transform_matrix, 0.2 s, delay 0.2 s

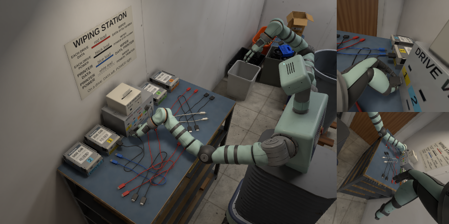R 419 -309 233, 16 -8 -98, 42 91 0, 81, tips 13 -10 103, 18 89 104, 3 90 105. L 770 385 38, 82 4 -58, 18 -96 20, 6, tips 4 -26 103, 13 -52 105, 6 -38 53. Base. Camera 100 1050 1132, 39 -58 -71, -84 -55 0
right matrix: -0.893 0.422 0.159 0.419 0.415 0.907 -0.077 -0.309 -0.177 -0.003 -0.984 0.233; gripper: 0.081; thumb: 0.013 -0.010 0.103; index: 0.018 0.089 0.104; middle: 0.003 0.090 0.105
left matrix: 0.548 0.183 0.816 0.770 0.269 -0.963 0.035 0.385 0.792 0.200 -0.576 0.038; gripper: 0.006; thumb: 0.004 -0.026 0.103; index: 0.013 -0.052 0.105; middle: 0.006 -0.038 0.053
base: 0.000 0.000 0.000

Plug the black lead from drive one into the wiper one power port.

right matrix: -0.893 0.422 0.158 0.420 0.414 0.907 -0.078 -0.309 -0.176 -0.004 -0.984 0.233
left matrix: 0.543 0.203 0.815 0.781 0.287 -0.957 0.048 0.382 0.789 0.208 -0.578 0.035; gripper: 0.000; thumb: 0.017 -0.061 0.084; index: 0.021 -0.017 0.083
